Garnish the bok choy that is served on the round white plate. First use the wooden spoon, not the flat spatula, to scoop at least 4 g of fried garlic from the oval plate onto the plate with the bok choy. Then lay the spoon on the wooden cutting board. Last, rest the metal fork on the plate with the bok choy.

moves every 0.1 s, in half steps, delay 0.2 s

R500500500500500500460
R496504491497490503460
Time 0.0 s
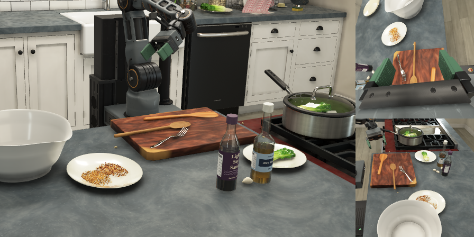C520 R482613723442555440440522577094e457578818

R488508476494476508460
R483510467492466510500
R485510467491464513500
R486512469492464517460
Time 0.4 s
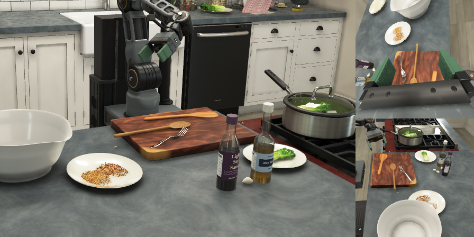C520 R480614720447551432432522570090e456579820

R486512469492464518463
R486512469494464518500
R486510470497464519500
R487512472499464521500
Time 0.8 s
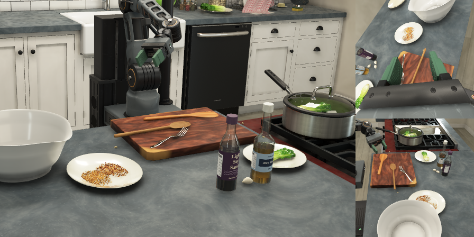C520 R477617713461542418414516549054e456581826

R489512474499464521500
R489512474500466523500
R490512476502466522500
R488514476505466521500
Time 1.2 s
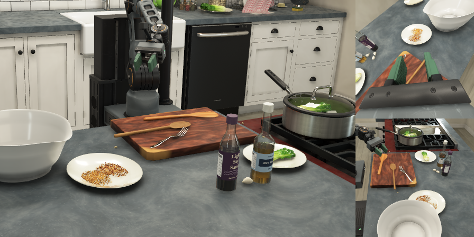C520 R475619707477536410403503526040e461582831

R488514476505466521500
R488514478505466519500
R490514478507466519500
R491512480509466518500
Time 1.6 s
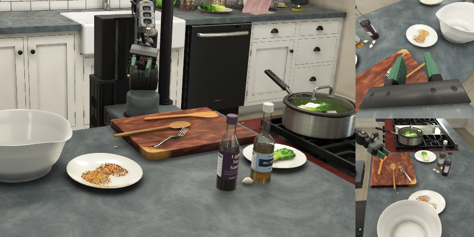C520 R472622702493536407401486502040e468581830

R491514480508466516500
R491516482510464516500
R491514482510464514500
R492514484511464512500
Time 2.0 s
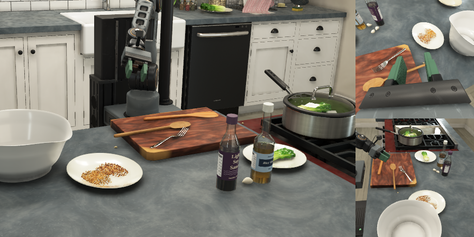C520 R470625698511542410406474477040e474579824

R492514484511464512500
R492514485511464510500
R494514485510462508500
R494514485510462508500
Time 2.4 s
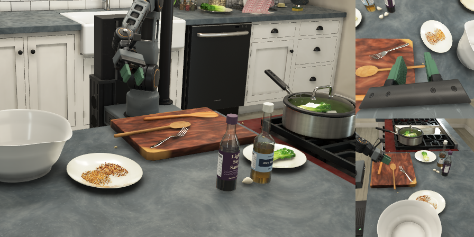C520 R469628694529551419419468451040e475576814

R493514487510462508500
R493514487510462506500
R493514489509462504500
R493514489511462503500
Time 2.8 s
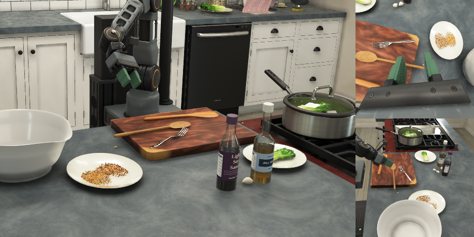C520 R467631692546559434437469429040e472575801

R493514489511462503500
R493514489509462502500
R493514489509460502500
R494514491509460502500
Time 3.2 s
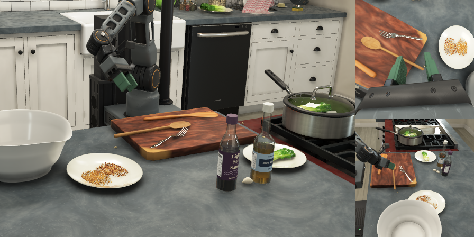C520 R466634689560565453460473412040e467576789

R494514491509462502500
R492514492510462499500
R492516492510460499500
R492518492510460499500
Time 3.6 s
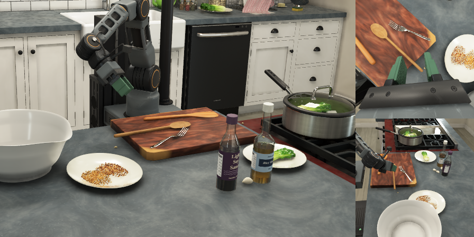C520 R464636688569568476487479403040e462579776

R492518494510462499500
R492518494510462499500
R492518492510462499500
R492520492512462499500
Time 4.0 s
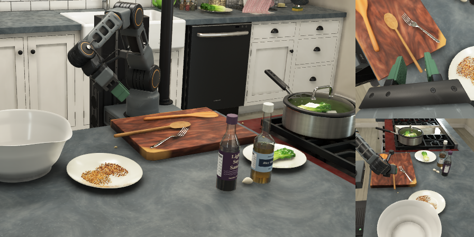C520 R463640686573569501515486402040e457585763

R491522496514462499500
R493528498514466499500
R493532498514472499500
R496528499512480497500
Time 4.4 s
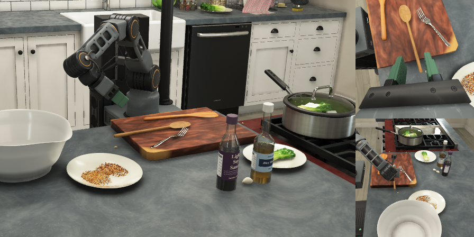C520 R461644685569567527541495409040e454595751

hold
hold
hold
R502504500
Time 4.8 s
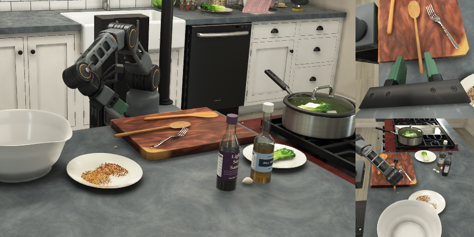C520 R460649685566564539551500414040e453602744

R506528499
R512554499
R516572498
R516576500500502500500
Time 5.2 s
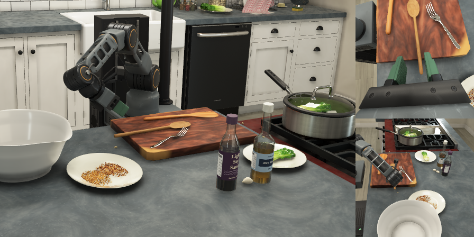C520 R460651685566564539551500414040e453602743

R510568499
R504556499
R500542500
R500530502
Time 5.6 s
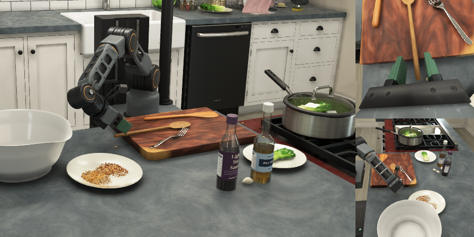C520 R463667684566564539550500414040e453605741

R500516500
R500506500
hold
R500500500500500500460
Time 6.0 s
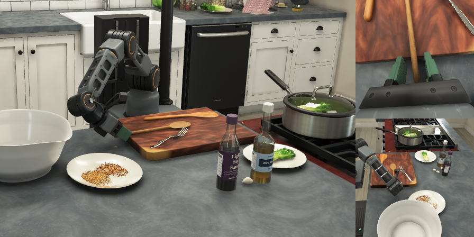C520 R463672684566564539550500414040e453607739

R500500500
hold
hold
hold
hold
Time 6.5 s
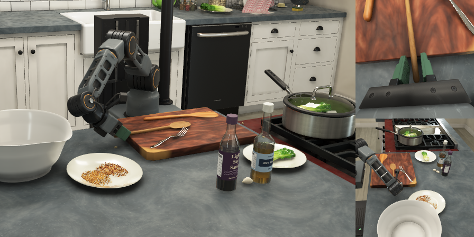C520 R463672684566564539550500414022e453607739

hold
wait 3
R500478500
R499458502500502500500
R491458521498514499500
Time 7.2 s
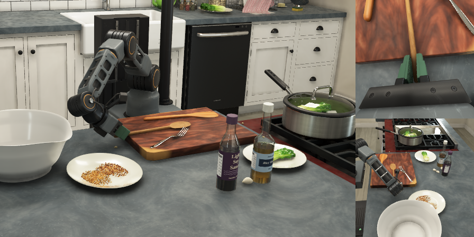C520 R463672684566564539550500414011e453607739

R481472540495528497500
R481474546491536496500
R487468538487536497500
R495464530487536499500
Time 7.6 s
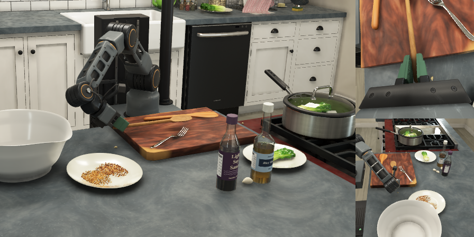C520 R462666688570564531541498409011e452600746

R500460525488536501500
R505464521488536501500
R511470520485536500500
R515476517487536499500
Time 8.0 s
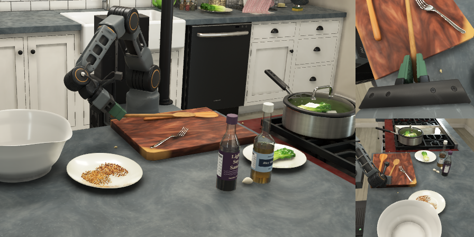C520 R460659695576565505516489402011e454588761

R516478515490536501500
R519478510490536501500
R522476507490538501500
R528488503490538501500
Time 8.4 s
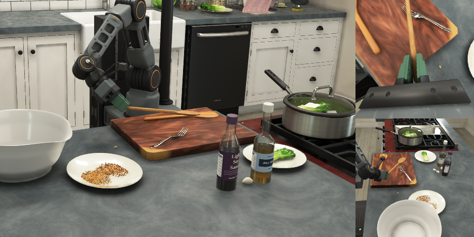C520 R463653699573565479490480403011e459580775

R531502498490538501500
R531508492492536500500
R532502488492538500500
R535500483494538500500
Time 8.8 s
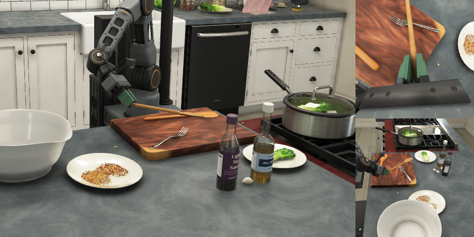C520 R468651699564562455464473411011e466576787

R535502477496538499500
R534502471498538499500
R533502467498538499500
R530500465500538498500
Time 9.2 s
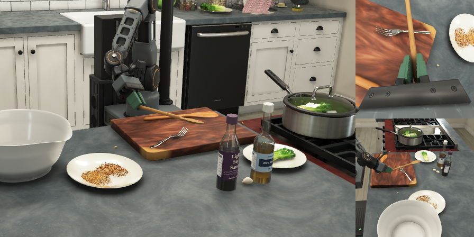C520 R475651696549560437441469425011e470575795

R526500465501538498500
R522498465503538497500
R518498466503538497500
R515496469505538497500
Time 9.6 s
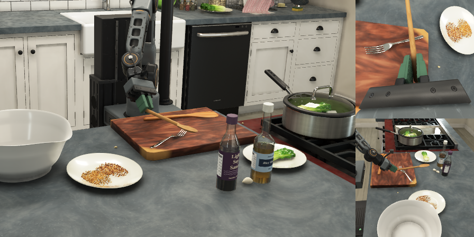C520 R481652689530559425422471445011e471575796

R511494470505538497500
R508492473507538496500
R504494474509538496500
R502494475509536494500
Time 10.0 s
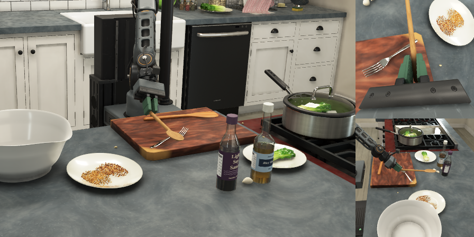C520 R484651682510562422409474468011e472575792

R501496473509536494500
R499496471509536494500
R497500470511536493500
R498508469513536493500
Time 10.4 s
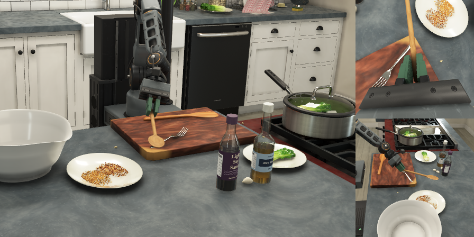C520 R485651677492567426402480492011e474576786

R500518469513534493500
R499530473513524495500
R497540480512514499500
R495540489509506502500
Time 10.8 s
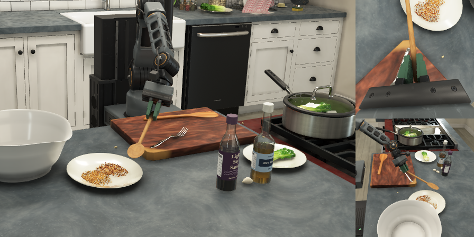C520 R485652671478574437402485516011e478579776

R499534494507502502500
R500520498
hold
hold
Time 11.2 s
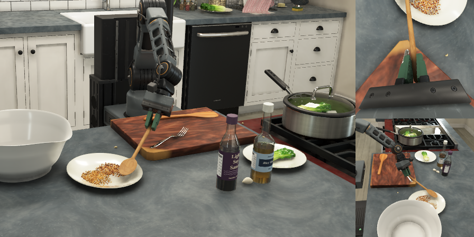C520 R484660668474579444404483521011e479582768

hold
R500502500
R500506500
R500510500
R500510500
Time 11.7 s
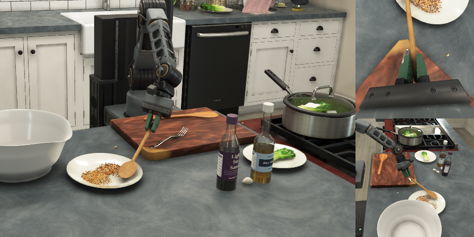C520 R484661668474579444404483521011e480582768

R500510500
R500510500
R500510500
R500498500
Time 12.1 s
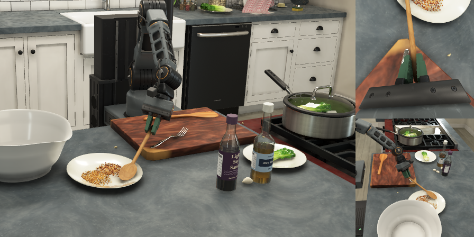C520 R484663668474579444404483521011e480583767

hold
hold
hold
hold
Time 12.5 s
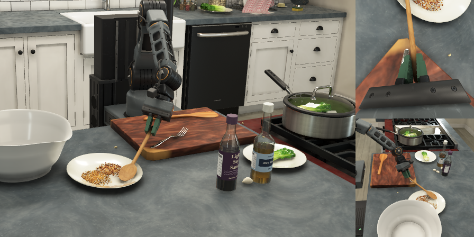C520 R484664668474579444404483521011e480583767

hold
R486472501503494512500
R468448502505486521500
R451444502505480530500
R442460500506478532500
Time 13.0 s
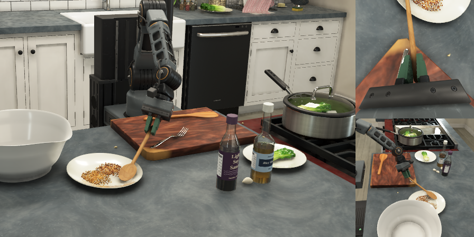C520 R483662668473579445404480519011e480582767

R436474500504478534500
R432482499504478534500
R427490498503478534500
R424494494502480532500
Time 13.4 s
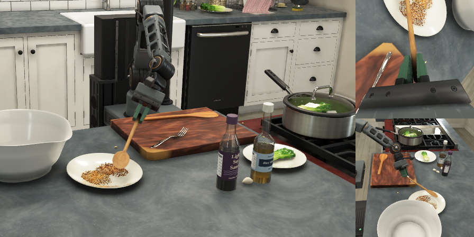C520 R472653668464574443409459504011e477580772

R422496495502480532500
R422496495502478532500
R420498493500478533500
R418498492498478533500
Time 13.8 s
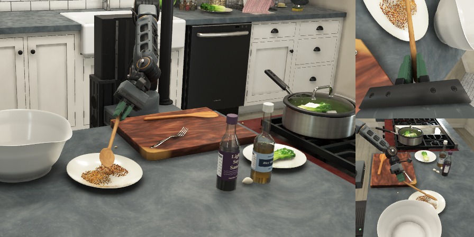C520 R457651667457566439422439489011e473580772

R415500491498478533500
R413500491496478534500
R417500490496480534500
R421504491496480532500
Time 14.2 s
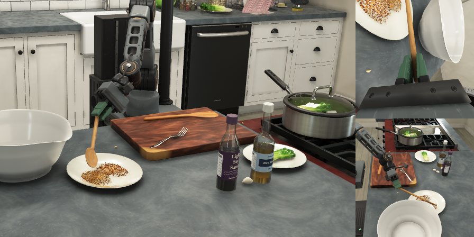C520 R439651666453555431441422478011e469580772

R434510490496478532500
R449516492495480530500
R474512494497488519500
R493504498498494507500
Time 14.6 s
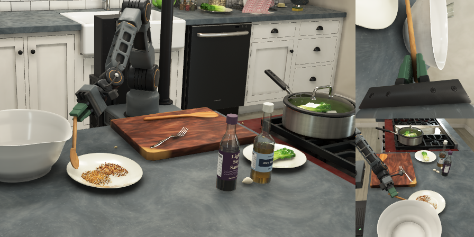C520 R423652664452542423465410473011e464582768

hold
hold
hold
R500504500
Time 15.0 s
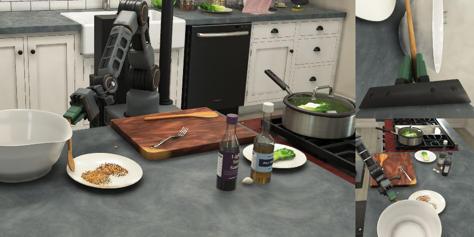C520 R420654663454536419474407473011e462583766

R500508500
R500510500
R502510500
R500500500
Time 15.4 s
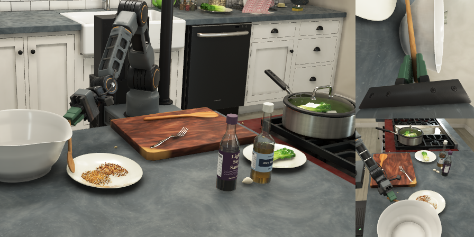C520 R420655663454536419474407473011e461583766

hold
hold
hold
hold
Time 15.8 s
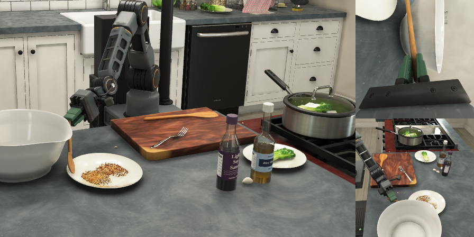C520 R420655663454536419474407473011e461583765

hold
R502500500
R505502503
R512506507
R531514515
R550520518
R561516522
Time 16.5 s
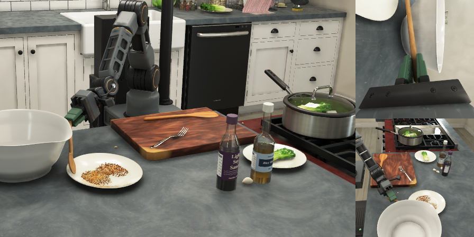C520 R421656664454536419474407473011e462583766

R562506524
R560502524
R559500522
R559500522
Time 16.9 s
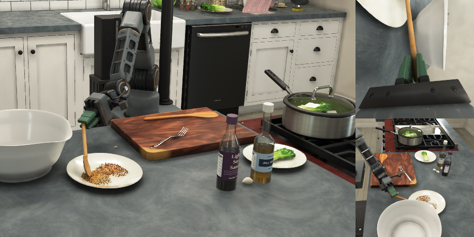C520 R432659668454536419474407473011e466582768

R559498522
R560500524
R559496522500502500500
R548476519500510500500
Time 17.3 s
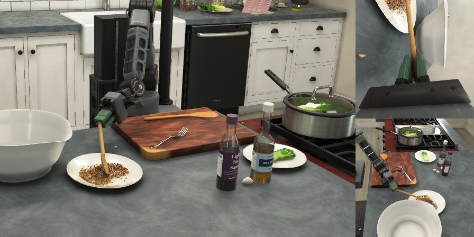C520 R444659673454536419474407473011e470580772

R537458515500520500500
R529462515500528498500
R525478516500532498500
R521490517500534498500
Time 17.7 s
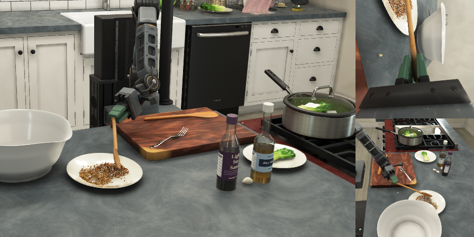C520 R455655677448536423472407475011e474578776

R517496518500534498500
R514502515500534498500
R513510511500532498500
R516524506500530498500
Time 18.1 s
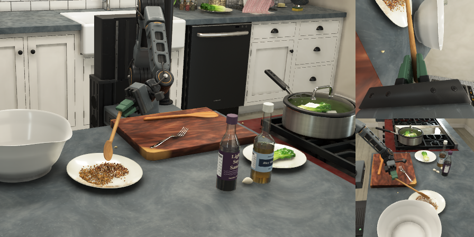C520 R459651681432538437465408483011e478579775

R517536502498524500500
R512528499498514500500
R504512499500506500500
R500500502
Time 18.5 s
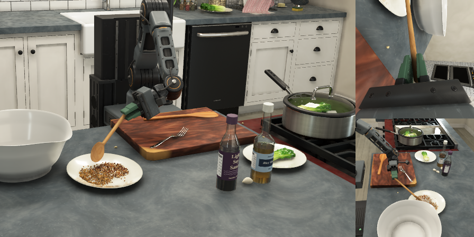C520 R462656683421538453461408491011e482583767

hold
hold
R500504500
R500508498
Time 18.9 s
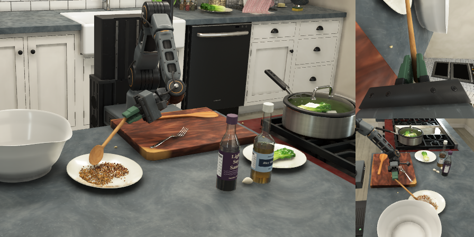C520 R463658683419539455461408492011e483584766

R500510498
R500510500
R498510500
R500496500
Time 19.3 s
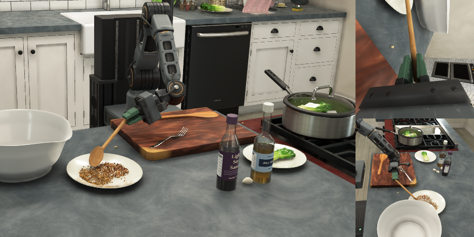C520 R463659682419539455461408492011e483584765

hold
hold
hold
hold
